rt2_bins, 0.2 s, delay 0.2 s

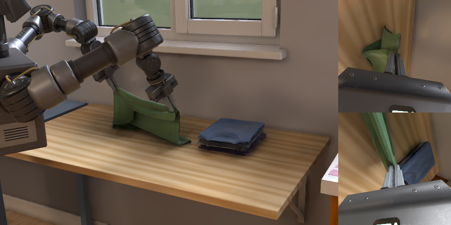R 622 -76 158, 45 7 -89, 88 15 46, 4. L 550 337 159, 45 8 -89, 88 15 46, 4. Base. Camera -130 -1582 662, 42 86 -30, 89 -45 -4

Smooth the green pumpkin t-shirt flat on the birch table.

0 141 130 132 128 123 128 246 140 130 132 129 123 128 246 128 128 128
